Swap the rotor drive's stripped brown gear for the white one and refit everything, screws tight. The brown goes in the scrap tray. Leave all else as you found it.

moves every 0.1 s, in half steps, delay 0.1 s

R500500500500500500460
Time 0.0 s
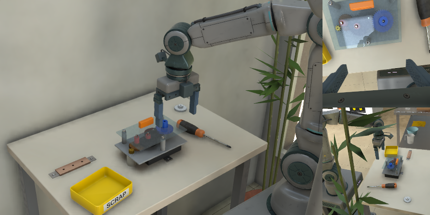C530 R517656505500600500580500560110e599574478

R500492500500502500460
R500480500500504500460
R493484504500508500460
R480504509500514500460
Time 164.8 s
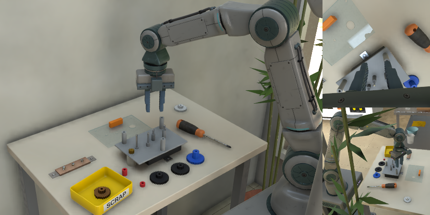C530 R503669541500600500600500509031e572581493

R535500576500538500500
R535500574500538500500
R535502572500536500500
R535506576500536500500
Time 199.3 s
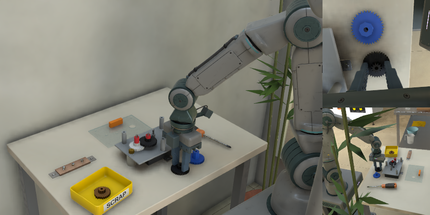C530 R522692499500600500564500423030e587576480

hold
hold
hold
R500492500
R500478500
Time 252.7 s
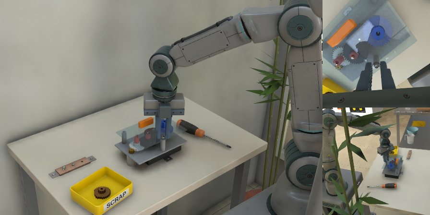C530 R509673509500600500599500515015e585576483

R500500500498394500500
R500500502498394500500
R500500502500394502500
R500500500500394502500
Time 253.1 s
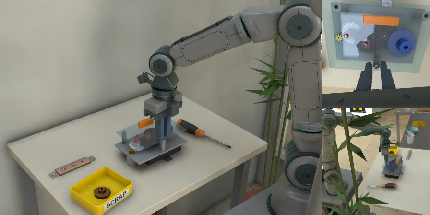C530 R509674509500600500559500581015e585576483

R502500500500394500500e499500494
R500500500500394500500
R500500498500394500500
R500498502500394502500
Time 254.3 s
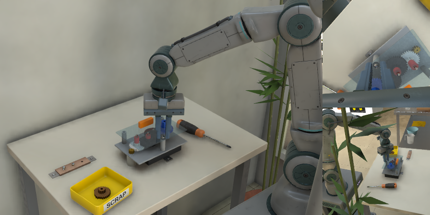C530 R509674509500600500401500486015e585576484

R500500500499438502500
R500500500500476500500
hold
hold
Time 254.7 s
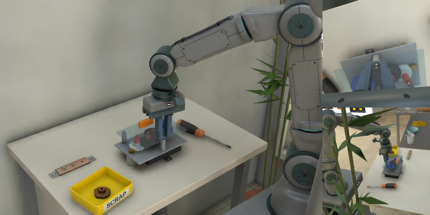C530 R509673509500600500413500450015e585576484

R500500500500544500485
R500500500500586500500
R500500500500604500500
R500500500500604500500
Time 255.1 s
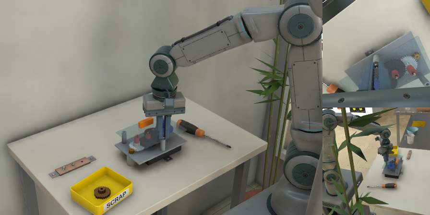C530 R509673509500600500401500488008e585576484

R500500500500604500500
R498500500500604500500
R498500500500606500500
R498500500500606500500
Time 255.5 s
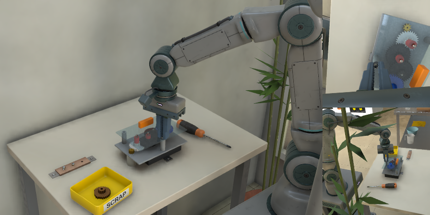C530 R509674509500600500420500560008e585576484

R498500500500604500500
R498500500500604500500
R498500500500604500500
R498500500500604500500
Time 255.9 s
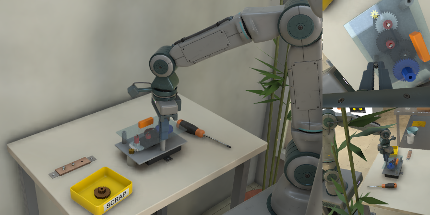C530 R509674509500600500485500599008e585576484

R498500500500604500500
R498500500500604500500
R498500500500604500500
R498500500500604500500
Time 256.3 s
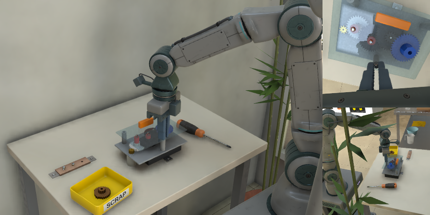C530 R509674509500600500558500582008e585576483

R499500502500604500500
R499500502500606500500
R499500502502606500500e498500490
R499500502502598500500
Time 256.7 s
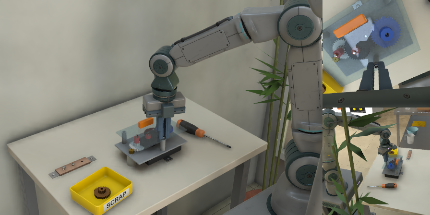C530 R509674509500600499598500518008e585576483

R498500500500562500500
hold
hold
hold
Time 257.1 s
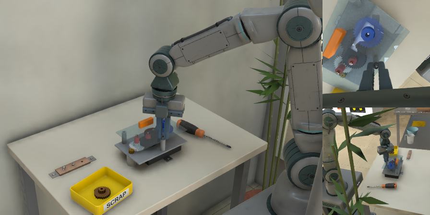C530 R509674509500600500598500481008e584577482

R498500500500500500510
R498496500500500500508
R500484500500498500500
R498470499500494502500
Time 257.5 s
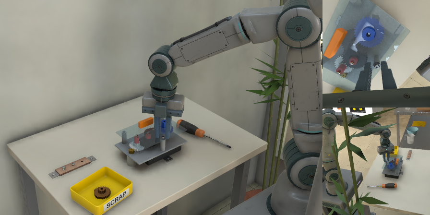C530 R509673509501600500598499481016e584577482

R481464497500486502500
R462466495500476500500
R436480491500468500500
R417494488500464500500
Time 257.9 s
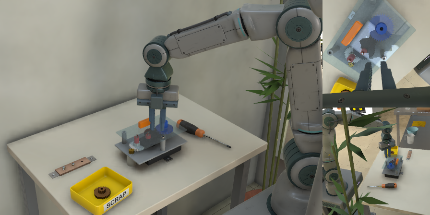C530 R503666508500600500600500493016e584577482

R408508486500462500500
R408514488500462500500
R410516487500462500500
R408516488500462502500
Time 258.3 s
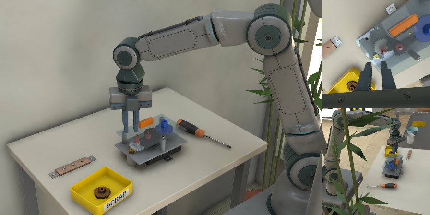C530 R484668505501600500598499521016e568582483

R408518486500460502500
R408518488500460502500
R408518488500462500500
R410522487500462500500
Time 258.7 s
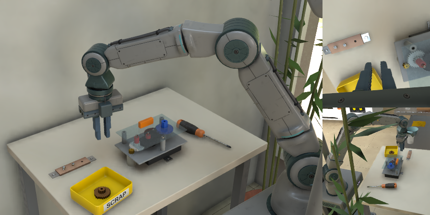C530 R464671502500600500587500549016e551591485

R418538487500462502500
R429552489499462502500
R449564494500464502500
R468568496500468500500
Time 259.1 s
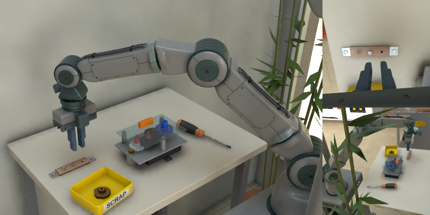C530 R447681500500600500570500571016e535605487

R485552498500478500500
R496534499500488502500
R502516500
hold
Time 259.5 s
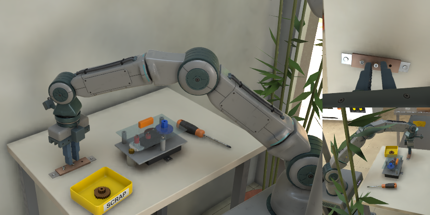C530 R444691500500600500559500580016e530611488

R500498502500500500500
hold
R500500500
R500504500
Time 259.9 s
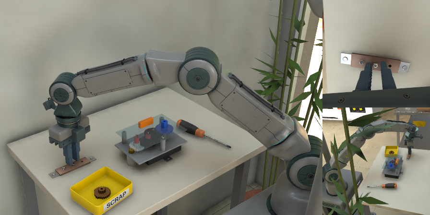C530 R445691500500600500559500581016e530611488

R500508498
R501510498
R501510498
hold
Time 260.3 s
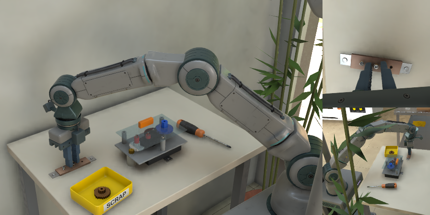C530 R445693499500600500559500580016e530611488

hold
R500498500500500500484
hold
hold
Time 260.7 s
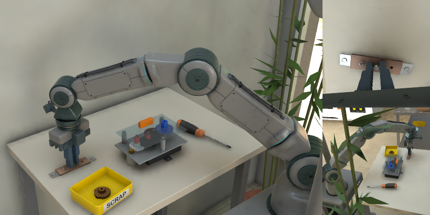C530 R445693499500600500559500580008e530611488

hold
R500498500
R500486500
R502470501500498500500
R507450502500490500500
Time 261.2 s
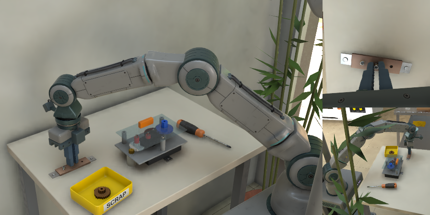C530 R444691499500600500559500581008e530611488

R514438507500482500500
R528436514500474500500
R547440521498466500500
R559448529498464500500
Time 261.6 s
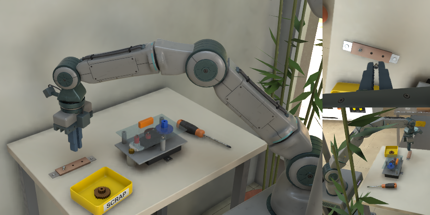C530 R449678501500600500546500589008e534606489

R566458533500464500500
R570466534500464498500
R573470535500464498500
R573474535500466500500
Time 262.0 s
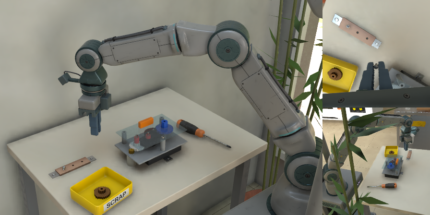C530 R463670508500600500520500598008e547595492

R572478533500466500500
R563490530500470500500
R550504525500474498500
R531516515500482498500
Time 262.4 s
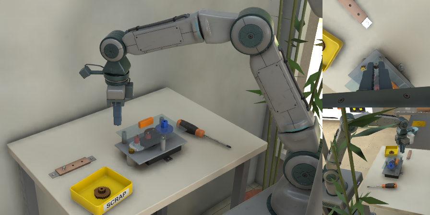C530 R477666515500600500497500600008e560587494

R514518507500482500500
R504514501500456500500
R500506502500426500500
R500500502500412500500
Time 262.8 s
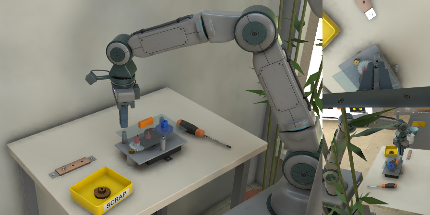C530 R480669516500600499471501596008e563586495

R500498500500410502500
R500500500500408502500
R500500502500408500500
R500500500500410500500
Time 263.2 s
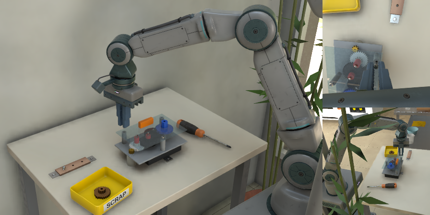C530 R480669517500600500417500556008e564586498

R500500500500410500500e502500508
R502500500500408500500
R500500500500414500500
R500500502500446500500
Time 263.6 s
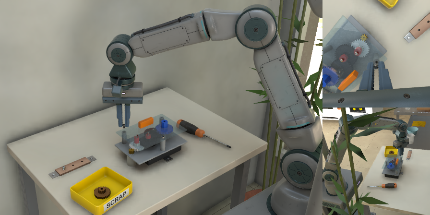C530 R480669517500600500400500493008e564586501

hold
hold
R500500500500500500500
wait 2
R500502500
R500506500
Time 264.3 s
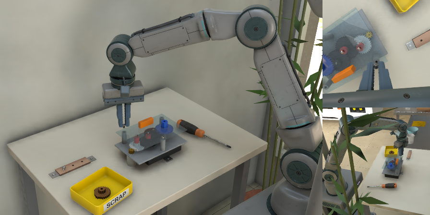C530 R480669517500600500403500477008e564587502

R500508500
R500506500
R500506500
R500508500
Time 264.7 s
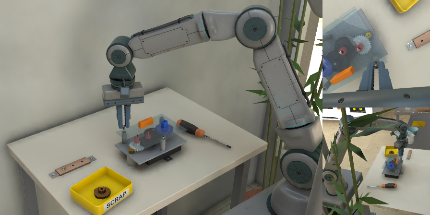C530 R480671517500600500403500477008e564587502

R500510500
R500510500
R502506500
R502504500
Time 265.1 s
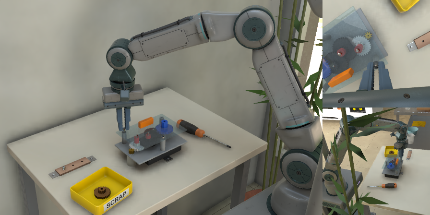C530 R480673517500600500403500477008e563587503

R500504500
R500506500
hold
R500500500
hold
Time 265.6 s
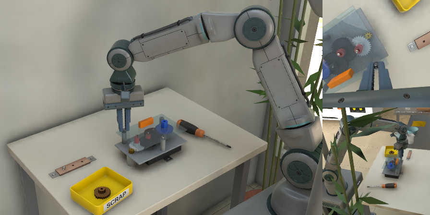C530 R480673517500600500403500477008e564587503

hold
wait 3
R500502500
R500504500500508500500
R500504500500546500500
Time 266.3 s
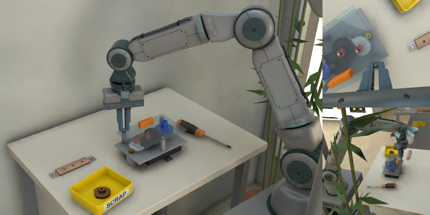C530 R480673517500600500403500477008e564587503

R500504500500588500500
R500504500500610500500
R500504500500614500500
R500502500500614500500
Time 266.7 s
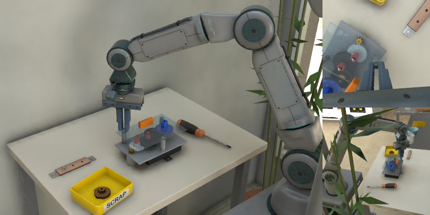C530 R480673517500600500404500529008e563587500

R500502500500614500500
R500502500500614498500
R500502500500614498500
R500502500500614500500
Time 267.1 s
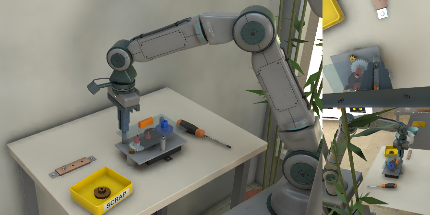C530 R480673517500600500458500591008e562586496

R500502500500614500500
R500502500500612500500
R500502500500612500500
R500502500500614500500
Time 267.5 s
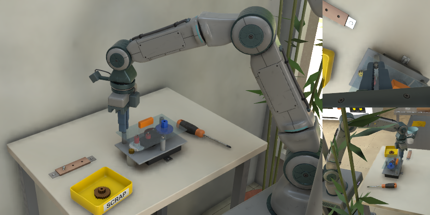C530 R480673517500600500539500592008e561586493

R500502500500614500500
R500502500500612498500
R500502500500612498500
R500502500500612500500e492502475
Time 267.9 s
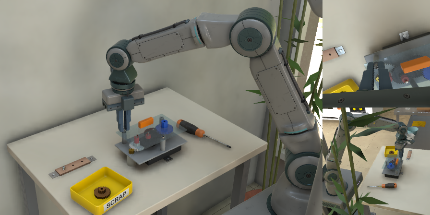C530 R480673517500600500594500533008e560586489

R500502500500614500500
R500502500500614500500
R500502500500612500500
R500502500500612500500
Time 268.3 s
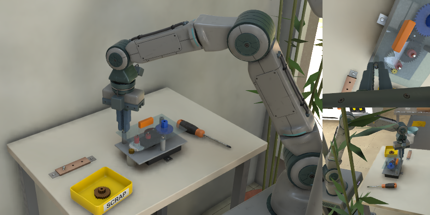C530 R480673517500600500588500452008e558586484

R500502500500614498500
R500502500500614498500
R500502500500598500510
R500502500500520500507
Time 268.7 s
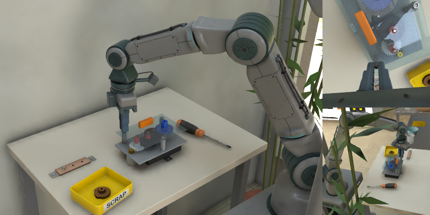C530 R480673517500600500524500403008e557587481

R500504500500436500500
R500500502500394502500
R502498500500388502500
R502498500500388500500
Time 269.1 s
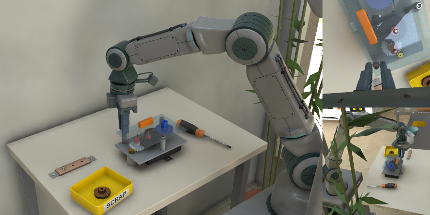C530 R480674517500600500546500411015e557587482

R500500500500386500500
R500500500500386502500
R500500500500388502500
R500500500500388500500
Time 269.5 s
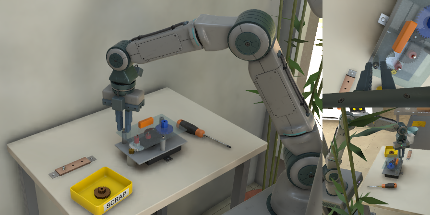C530 R480674517500600500597500475015e559586486

R500500500500388500500
R500500500500388500500
R500500500500388500500
R500500502500386500500
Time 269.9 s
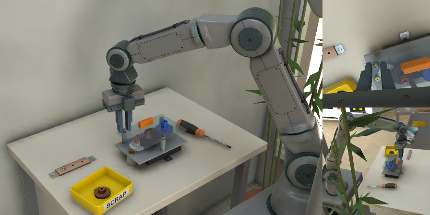C530 R480674517500600500584500554015e560586490

R500500502500386500500
R502500500500388500500
R500500500500388500500
R500500500498388500500
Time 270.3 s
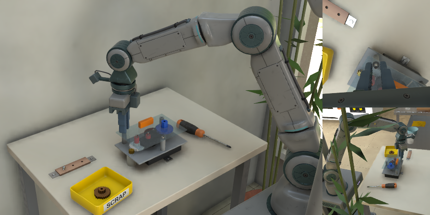C530 R480674517500600500516500599015e561586494

R500500500498388500500
R500500500500388500500
R500500500500386500500
R500500502500386500500
